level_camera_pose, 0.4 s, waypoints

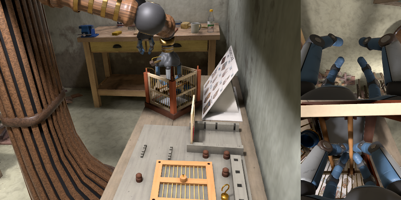R 64 542 1298, 0 100 0, 7 0 100, 18, tips 0 -19 178, 18 1 178, 1 19 178, -17 0 178. L -71 569 2072, 0 100 1, 62 1 -79, 60, tips 0 40 179, 39 0 179, 0 -40 179, -40 0 179. Camera 673, -3 44 90, 100 7 0
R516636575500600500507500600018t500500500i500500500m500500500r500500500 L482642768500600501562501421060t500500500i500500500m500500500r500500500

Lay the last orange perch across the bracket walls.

R516636575500600500507500600020t500499500i501500500m500501500r499500500 L482642768500600501562501421061m500499500r499500500
